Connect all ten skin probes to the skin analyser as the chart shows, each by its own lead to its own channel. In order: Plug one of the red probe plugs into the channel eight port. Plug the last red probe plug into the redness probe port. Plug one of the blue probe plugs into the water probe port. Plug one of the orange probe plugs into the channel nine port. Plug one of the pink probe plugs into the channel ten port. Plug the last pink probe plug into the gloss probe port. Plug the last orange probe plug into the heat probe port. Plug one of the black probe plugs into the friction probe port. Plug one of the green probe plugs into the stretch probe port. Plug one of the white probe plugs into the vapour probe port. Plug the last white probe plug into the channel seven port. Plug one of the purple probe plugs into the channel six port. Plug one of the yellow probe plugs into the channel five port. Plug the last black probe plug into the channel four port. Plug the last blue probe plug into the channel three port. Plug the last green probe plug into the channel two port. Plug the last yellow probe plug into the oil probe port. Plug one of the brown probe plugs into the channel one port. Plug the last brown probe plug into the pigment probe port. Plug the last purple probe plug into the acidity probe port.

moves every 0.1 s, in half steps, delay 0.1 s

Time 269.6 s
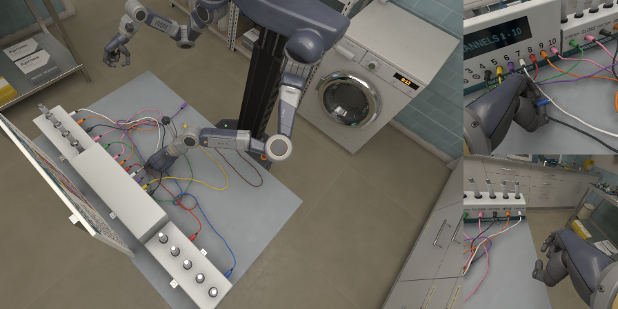C561 R404715465509591459402500479010t517529607i517565608m507544574r490541566l479539560e468722530 L449746372470591529570500571009t518470606i518435608m506457574r490460566l478461560e561693363

L501512502i499500500
Ll501501499
L502504504
Li500501500
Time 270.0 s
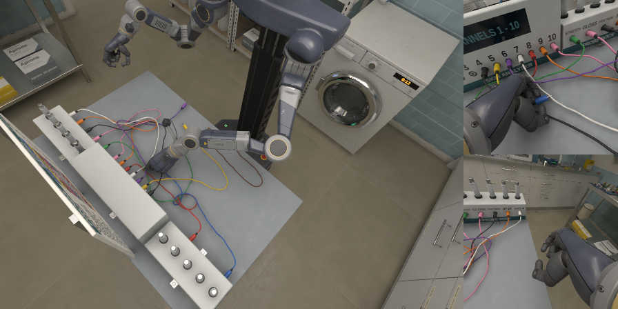C561 R404715465509591459402500479010t517529607i517565608m507544574r490541566l479539560e468722530 L449748372470591529570501571010t518470606i517435608m506457574r490460566l479461560e561694363

hold
Lt500501501
Lt500496501i501505500
hold
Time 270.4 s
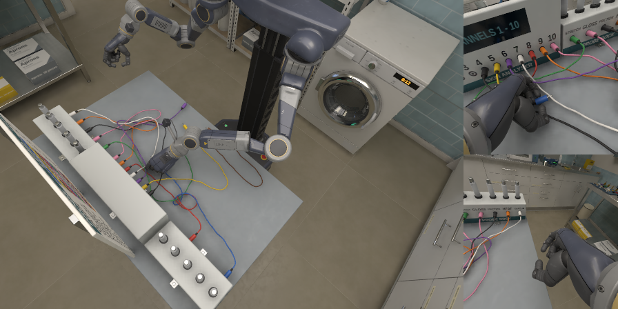C561 R404715465509591459402500479010t517529607i517565608m507544574r490541566l479539560e468722530 L449748372470591529570501571010t518470606i517435608m506457574r490460566l479461559e561694363

Lt500496500i501505500
Lt500497500i501505500
Li500505500
Lt500498500i500500499
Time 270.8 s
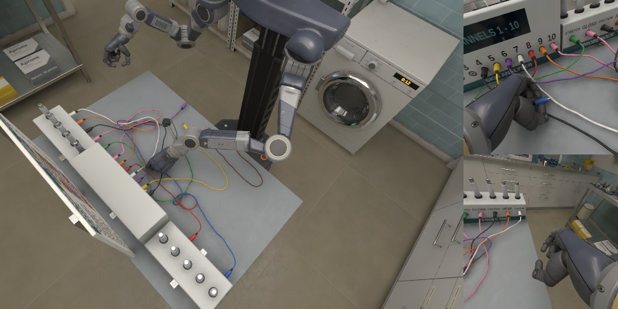C561 R404715465509591459402500479010t517529607i517565608m507544574r490541566l479539560e468722530 L449748372470591529570501571003t518467607i519441609m506457574r490460566l479461559e561694363

Lt500497497i501505497m500500499r500500499l500499500
Lt501492495i502510495m500500497r500500497l500499498
L503502501t501488493i502513493l501500497
L504500500i502512494m500500497r500500497l501500497
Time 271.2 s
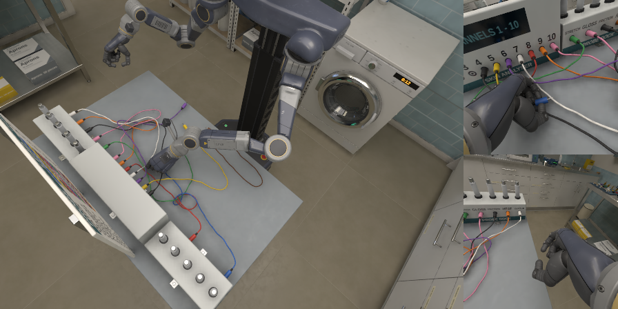C561 R404715465509591459402500479010t517529607i517565608m507544574r490541566l479539560e468722530 L449748372470591529570500571001t518466605i518443607m506457572r490460564l479461558e561694363

L507496496m500500497r500500497
L514494488m500500497r500500497l500500498
L520492483t500488494i500512494m500500497r500500497l500500498
L525488478m500500497r500500497l500500498
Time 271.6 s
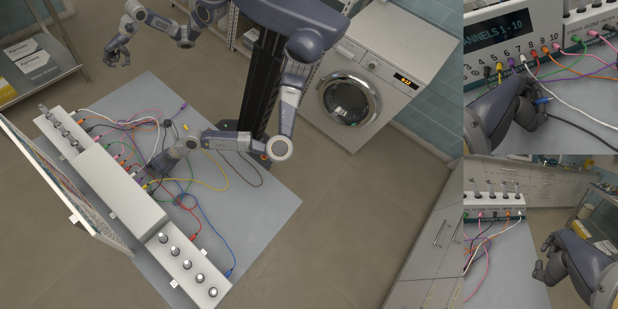C561 R404715465509591459402500479010t517529607i517565608m507544574r490541566l479539560e468722530 L451748371470591529570500571001t518466606i522443607m506456569r490460561l479461555e563694363

L527484477500498500500
L524478481502490499500t502487493m500500497r500499498l500499498e516488492
L520472487502484499500
L525472492504476498500
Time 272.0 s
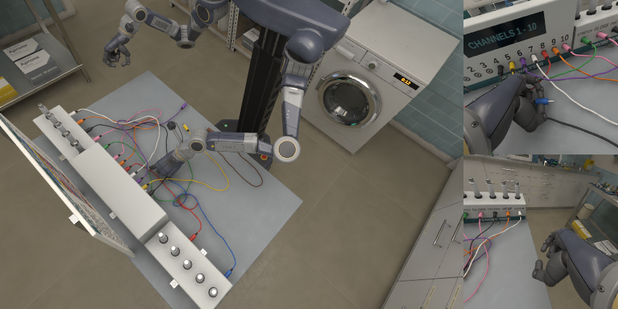C561 R404715465509591459402500479010t517529607i517565608m507544574r490541566l479539560e468722530 L456744366469591528566499575000t516466607i524444608m506456565r490460558l479460553e568693361

L529472492505468497500m500499498r499499499l500499499
L532472488505464497500
L532472488505462497500e502498499
L530474489505464497500r500499499l500499499
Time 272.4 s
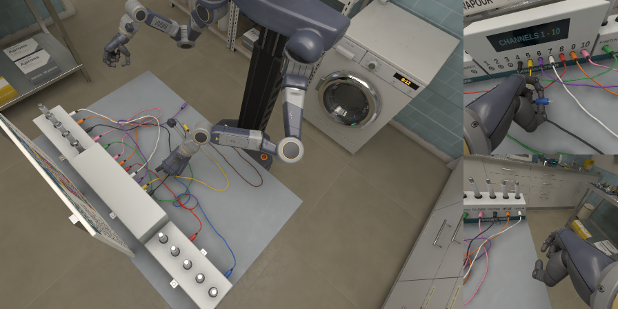C561 R404715465509591459402500479010t517529607i517565608m507544574r490541566l479539560e468722530 L463737363463590523543495590001t516466607i524444608m506455563r490459557l478459552e571693361

L528474488505466497500
L529478486505466497500
L527480482505464497500
L524482477505466497500e490494498
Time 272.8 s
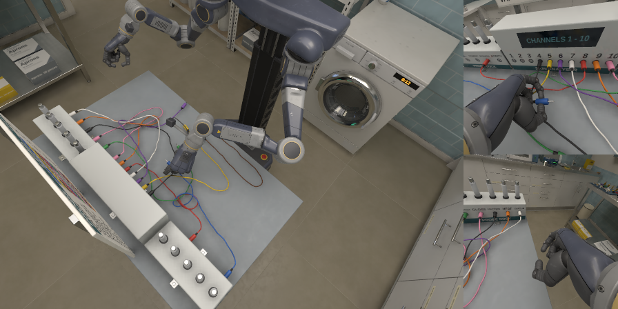C561 R404715465509591459402500479010t517529607i517565608m507544574r490541566l479539560e468722530 L468732360459590516517490598001t516466607i524444608m506455563r490458556l478458551e570694361

L520486472506466499500e489492496
L519488468506466499500e490494498
L522490469504464500500e489498501
L522490469504464500500
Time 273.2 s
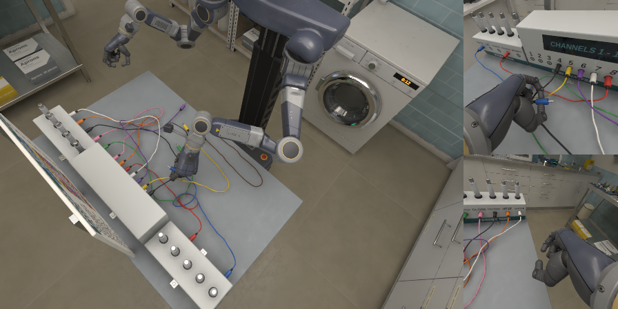C561 R404715465509591459402500479010t517529607i517565608m507544574r490541566l479539560e468721530 L472730352456590509491486599001t516466607i524444608m506455563r490458556l478458551e569692361

L519490470504466500500
L516490469504466500500
L511492468505464502500
L500498469505464502500e468494503
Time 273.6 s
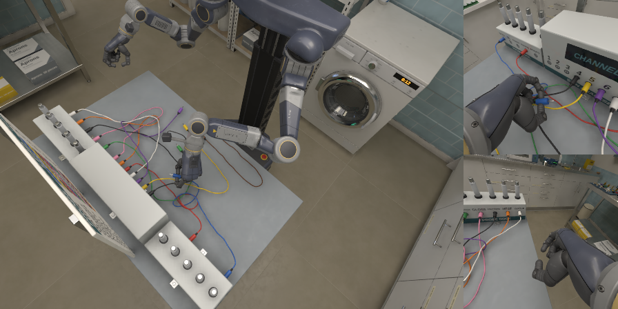C561 R404715465509591459402500479010t517529607i517565608m507544574r490541566l479539560e468722530 L475728345455589501465482592001t516465606i524444608m506455563r490458556l478458551e565693362

L487504471505464502500e457490504
L479508472504464503500e453492508
L476508474504466504500e450494512
L476510474504466504500e451494514
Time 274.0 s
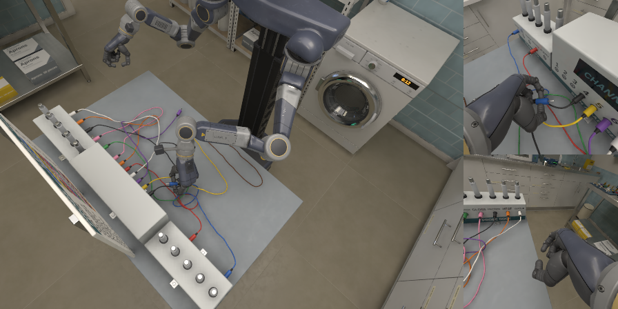C561 R404715465509591459402500479010t517529607i517565608m507544574r490541566l479539560e468722530 L471730338454588492442477579000t516465606i524444608m506455563r490458556l478458551e555691363

L477514476504468503500e452492515
L479518481501476502500
L482522487501486502500
L487520493501494502500
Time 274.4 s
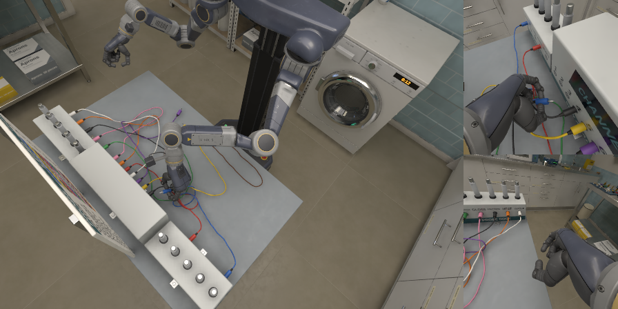C561 R404715465509591459402500479010t517529607i517565608m507544574r490541566l479539560e468722530 L466733334455588485430475567000t516465606i524444608m506455563r490458556l478458551e548690366

L494516496
hold
L503502501498500501500
hold
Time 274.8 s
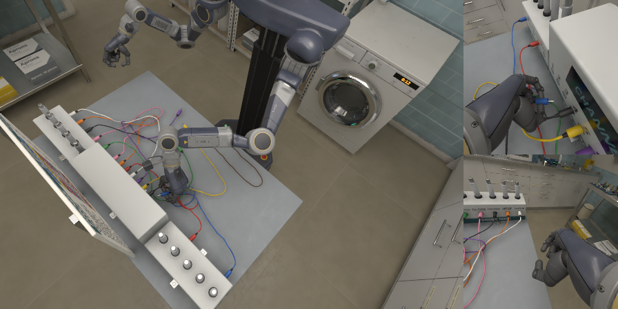C561 R404715465509591459402500479010t517529607i517565608m507544574r490541566l479539560e468722530 L464736333455588485429475566000t516465606i524444608m506455563r490458556l478458551e545691367

hold
L500488513499500498500
L497476530496500496500
L493466553491500491500
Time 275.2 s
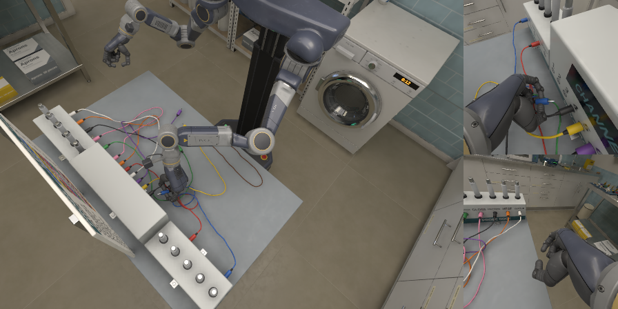C561 R404715465509591459402500479010t517529607i517565608m507544574r490541566l479539560e468722530 L464734336456588483429477566000t516465606i524444608m506455563r490458556l478458551e544690368

L491464570489500488500
L488484582488500486500e454488524
L488512587487500484500
L490540577488500486500
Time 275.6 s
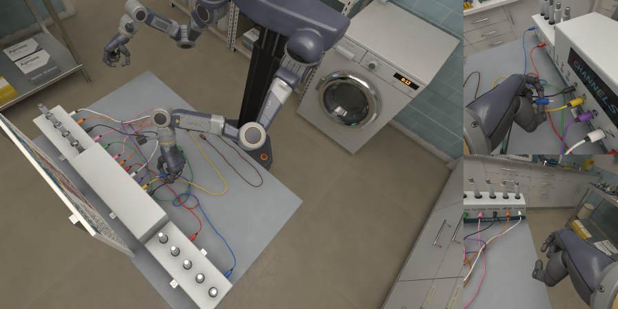C561 R404715465509591459402500479010t517529607i517565608m507544574r490541566l479539560e468722530 L461731353465590475427490568000t515465606i524444608m506455563r490458556l478458551e535689373

L492558564490500489500
L496560549492500493500
L499552534495500494500
L502538517
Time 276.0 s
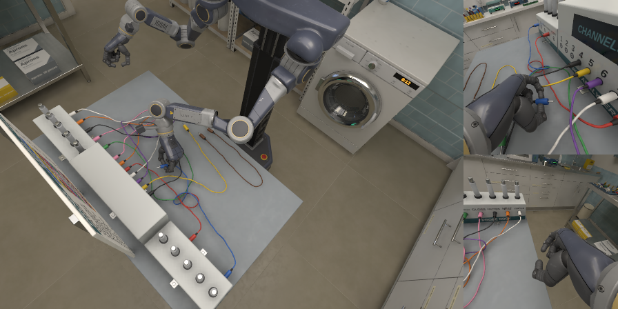C561 R404715465509591459402500479010t517529607i517565608m507544574r490541566l479539560e468722530 L460743364471591469426500568000t515465606i524444608m506455563r490458556l478458551e529694381

L503528505i497512493r500499500e496506509
L502518499e497500504
L502512499
L503506501
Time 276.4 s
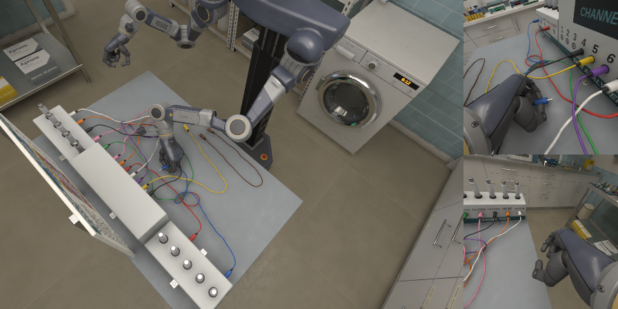C561 R404715465509591459402500479010t517529607i517565608m507544574r490541566l479539560e468721530 L460748364472591469426500568001t516465606i519443608m506455563r490457556l478458551e529695382

hold
hold
Lt503487493
Lt502489495i502511494m500500501l500501501
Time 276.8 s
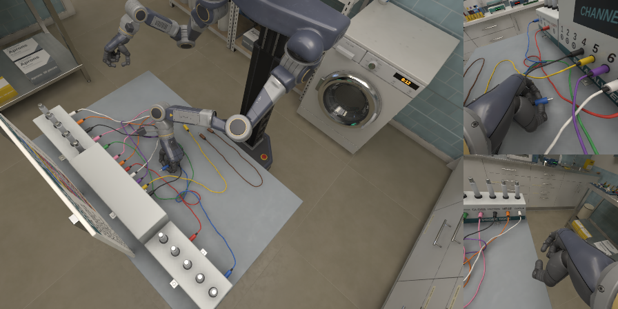C561 R404715465509591459402500479010t517529607i517565608m507544574r490541566l479539560e468721530 L460748364472591469426500568001t516466606i518443608m506455563r490457556l478458551e529695382

Lt502496498i501503497m500501505r500501502l500500503
Lt501503500i499494499m500502508r500502505l501502506
Lt501506502i499492500m500501507r500502509l501502507
Lt501507502i499492500
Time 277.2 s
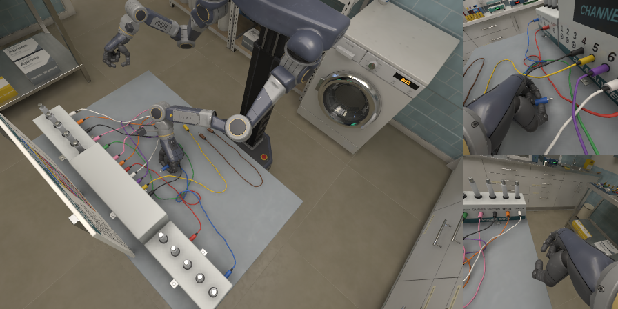C561 R404715465509591459402500479010t517529607i517565608m507544574r490541566l479539560e468722530 L460748365472591469426500568005t518468606i518438607m506457570r490459561l478460556e529695382

Lt500506501m500500502l501501503
Li500499500m500499503
Lt499503500l500500501
hold
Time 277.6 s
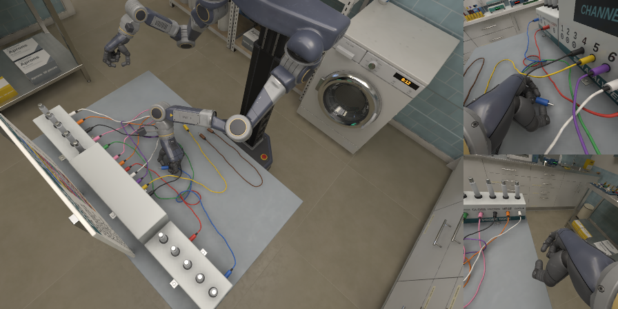C561 R404715465509591459402500479010t517529607i517565608m507544574r490541566l479539560e468721530 L460748365472591469426500568012t518472606i518434607m506456573r490459566l479461559e529695382

Lt499498499i500502499
Lt500494498i501505498m500500497r500500497l500500497
Lt500490497i501508497l501500497
Lt500494499i501505499m500500497r500500497
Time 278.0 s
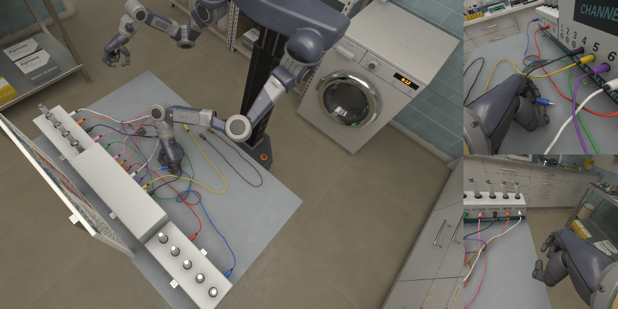C561 R404715465509591459402500479010t517529607i517565608m507544574r490541566l479539560e468721530 L460748365472591469426500568007t518469605i518437606m507456572r490459564l478461558e529695382

Lt500500501i500500501m500500497r500500497l501499497
Lm500500497
L504498498t500501501m500500497r500499498
L504498498t500499500i500501500l500500499
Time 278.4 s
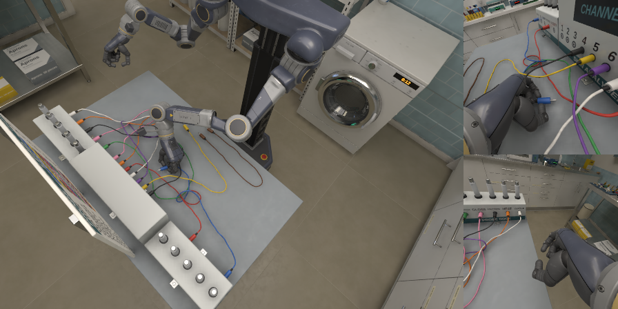C561 R404715465509591459402500479010t517529607i517565608m507544574r490541566l479539560e468721530 L460748365472591469426500568005t518467605i518438607m507456568r490459561l479460555e529695382

Lt500499500
Lm500500501r500500501l500500501
Lm500500502
L503498501t500500501i500500501m500500503r500500502l500500502
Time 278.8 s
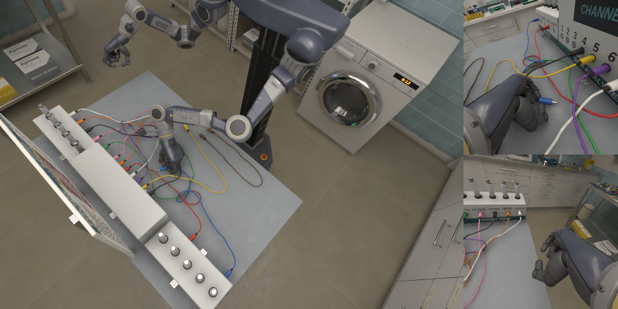C561 R404715465509591459402500479010t517529607i517565608m507544574r490541566l479539560e468721530 L460748364472591469426500568004t518467606i518439607m507456568r490459561l479460555e529695382

L503494501t501507508i499494508m500500503r500500502
L503490501t499519516i497480516m500500504r500501503l500501503
L502486499t498527516i497471516m500500504r500501503
L504492498t497526511i498472511r500501503l500501503
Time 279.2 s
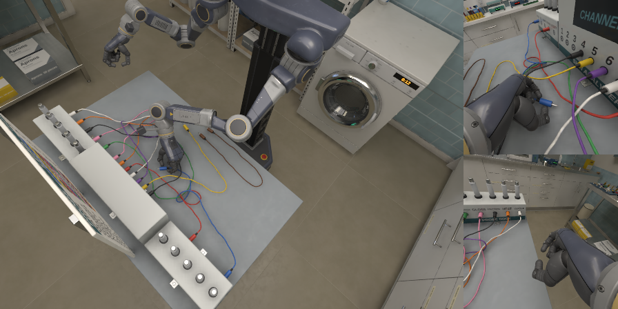C561 R404715465509591459402500479010t517529607i517565608m507544574r490541566l479539560e468721530 L460745365471590469427500568024t518481620i516428621m507456573r490460564l478461558e529694382

L505504497t499523504i498474504
Lt500516501i499479500
L504510498t499512499i499486498
Lt495506499i499493498
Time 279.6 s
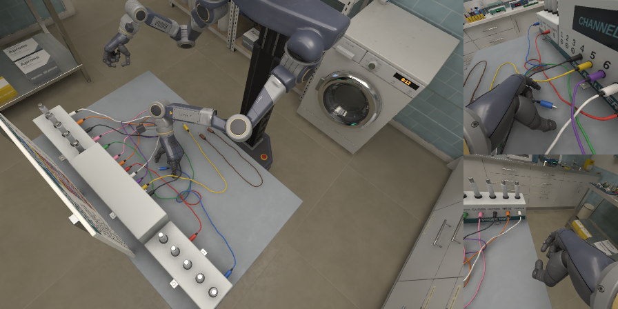C561 R404715465509591459402500479010t517529607i517565608m507544574r490541566l479539560e468721530 L460744364471591469426500568059t519503625i515401626m507456574r490460566l478461560e529694381

Lt495493501i499508502m500500499r500500499l501500499
Lt497480502i500520503m500500497r500500497l501500497
Lt498471501i501529503
Lt498474500i501526501m500500497r500500497l501500497
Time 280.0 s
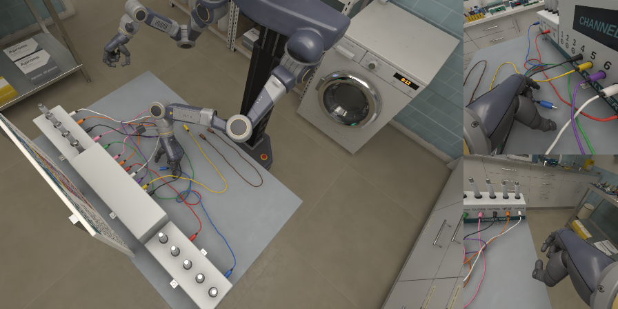C561 R404715465509591459402500479010t517529607i517565608m507544574r490541566l479539560e468721530 L460744364471590468426500568045t519493626i516410627m507456571r490460563l479461557e529694381

Li500519500m500500497r500500497l501499497
Lt498489498i500515498m500500497
Lt498495498i500511498m500500497r500500497l500500498
Lt498500499i500508498m500500497r500500497l500500498
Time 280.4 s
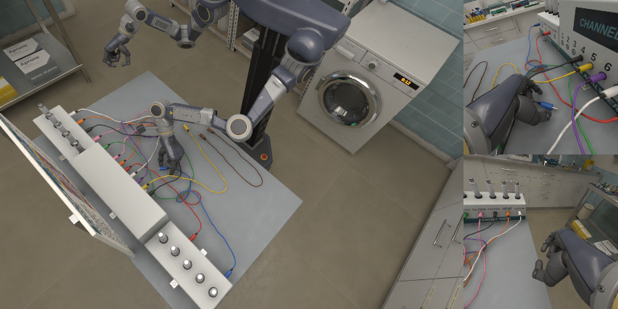C561 R404715465509591459402500479010t517529607i517565608m507544574r490541566l479539560e468721530 L460744364472590468426501567021t518476624i517423627m507456568r491460560l479460554e529694381

Lt498508500i499500499m500500497l500500498
Lt498512501i499495500m500500497r499499498l500499498
L502508504t498514501i499492500
L502506504t498514501i499491500m500499499r499498500l500499500
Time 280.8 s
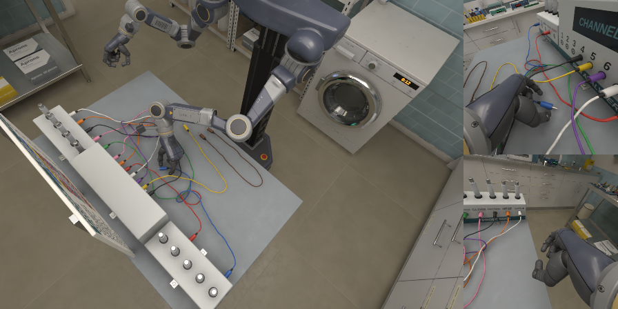C561 R404715465509591459402500479010t517529607i517565608m507544574r490541566l479539560e468721530 L460744364471590468426500568028t518482624i517422626m507456564r490460558l479460552e529694381

L503496501t497512501i498491500m500500501
L505484502i499493500m500500503r500499502l500500502
L511468508t498506500i499496500m500501504r500500503l500501503
L517456516t500506499i500495499m500501509r500501508l501502507
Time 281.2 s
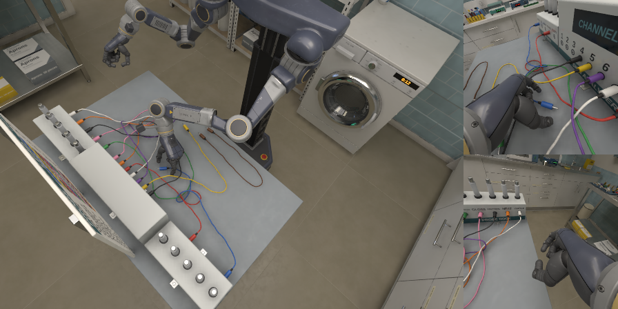C561 R404715465509591459402500479010t517529607i517565608m507544574r490541566l479539560e468721530 L461740365472591469427500568044t515494625i515412626m507456567r490459559l478460554e529693380

L522450520e503484485
L522452522e500464478
L517466516i500499500l500500501e498456479
L513482509e496462484
